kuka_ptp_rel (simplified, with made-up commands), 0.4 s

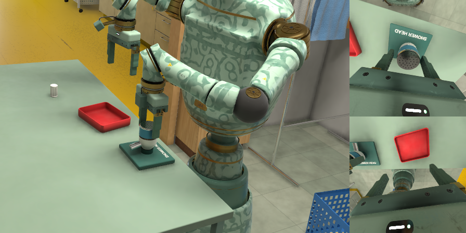R joints 120 42 -105 124 -105 97 -131, 382 -153 204, 1 0 -100, 0 -100 0, 110. L joints 76 23 -75 104 117 -126 -70, 438 69 94, 0 0 -100, 19 98 0, 71. Torso joints 337. Camera 1251 981 722, -64 -64 -43, -74 67 11

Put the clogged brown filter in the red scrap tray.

R: PTP_REL {A1 0.00, A2 0.09, A3 -0.01, A4 0.07, A5 -0.01, A6 -0.02, A7 -0.01}
L: PTP_REL {A1 -0.88, A2 -0.44, A3 0.89, A4 -0.02, A5 0.10, A6 -1.60, A7 -8.49}
L: GRIP(15.2)
